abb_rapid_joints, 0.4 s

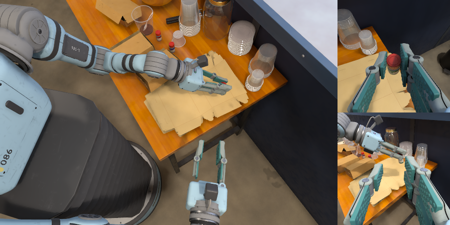R joints 46 -11 51 -109 90 -78, 483 101 261, -9 98 -20, 99 7 -8, 36. L joints 2 23 118 3 -66 -152, 483 336 176, 81 19 -56, 26 -96 5, 21. Torso joints 368. Camera 476 -54 860, -18 35 -92, 96 24 -10
T_ROB_R: MoveAbsJ [45.8,-11.0,51.0,-109.4,89.8,-77.7], vmax, fine, tool0;
T_ROB_R: g_MoveTo 35.5;
T_ROB_L: MoveAbsJ [1.6,22.9,118.3,3.1,-65.8,-151.8], vmax, fine, tool0;
T_ROB_L: g_MoveTo 20.6;
Set_torso [368.1];

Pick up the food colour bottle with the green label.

T_ROB_L: MoveAbsJ [11.0,20.8,127.4,20.0,-83.6,-161.8], vmax, fine, tool0;
T_ROB_L: g_MoveTo 0.0;
